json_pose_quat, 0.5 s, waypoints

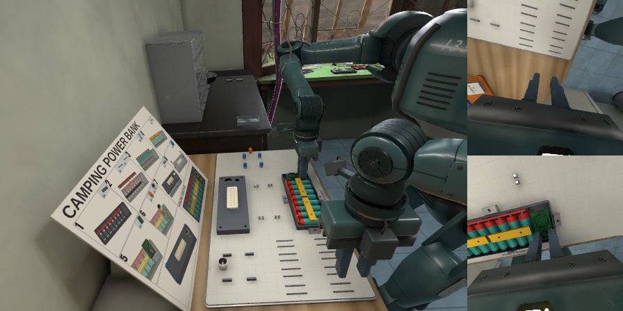R 327 -96 40, 0 0 -100, -2 -100 0, 15. L 360 298 138, 0 0 -100, -100 2 0, 23. Base. Camera 530 539 499, 0 -86 -52, -100 3 -5
{"right": {"position": [0.327, -0.096, 0.040], "rotation": [0.001, 1.000, -0.009, -0.002], "gripper": 0.015}, "left": {"position": [0.360, 0.298, 0.138], "rotation": [0.000, 0.699, -0.715, 0.002], "gripper": 0.023}, "base": [0.000, 0.000, 0.000]}

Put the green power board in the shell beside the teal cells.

{"right": {"position": [0.328, -0.096, 0.032], "rotation": [0.000, 1.000, -0.004, -0.001], "gripper": 0.000}, "left": {"position": [0.360, 0.297, 0.138], "rotation": [0.003, 0.699, -0.715, 0.004]}}
